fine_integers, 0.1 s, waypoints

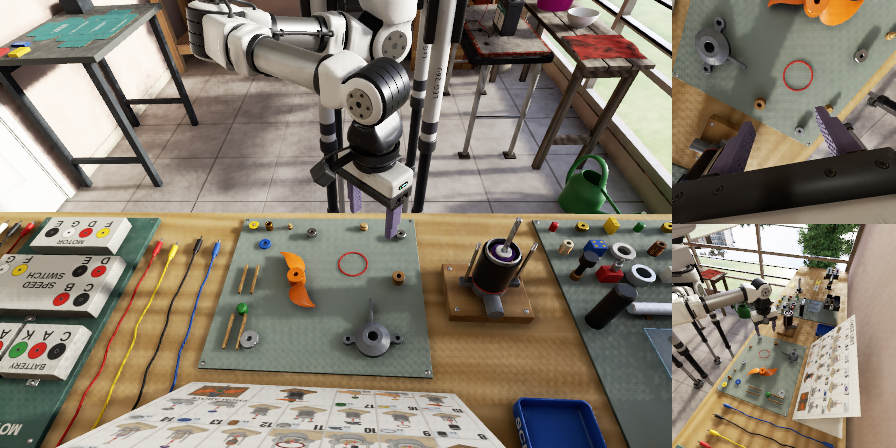R 665 -19 149, 0 0 -100, -70 -71 -1, 72. Base. Camera 1071 -28 582, -67 -9 -74, -7 100 -6
66464,-1933,14904,-29036,11867,-23,7207,0,0,0

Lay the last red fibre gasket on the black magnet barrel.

65551,-5667,6268,-29049,11912,-109,7207,0,6,-4
